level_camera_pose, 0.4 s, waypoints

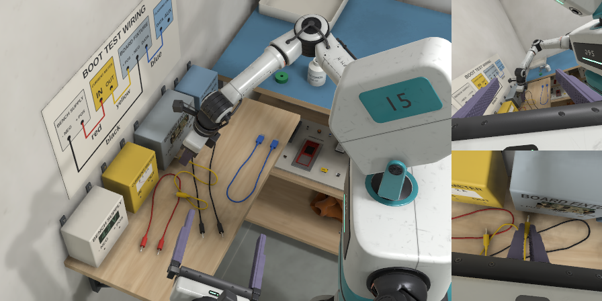R -129 1382 1177, -35 92 16, 43 0 90, 11. L -16 1025 697, 17 7 98, 93 32 -19, 128. Camera 1427, -1 75 66, 100 1 0
R468845544465592516543500590011 L496756424517507598593532481128

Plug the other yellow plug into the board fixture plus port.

R467845545466593516544500590000
